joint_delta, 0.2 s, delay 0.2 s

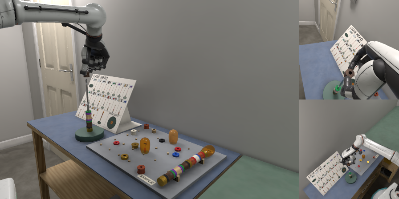R joints -15 4 82 8 88 -62, 521 283 305, -23 14 -96, 59 80 -2, 11, tips 25 43 154, 25 87 156, 9 64 89, -15 61 79, -31 59 72. Torso joints 328. Base. Camera 220 -689 429, 54 80 -24, 83 -56 0

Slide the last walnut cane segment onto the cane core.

R497495519509483500489t501505498i501494498m500500501r500501500l501499500 B500500500
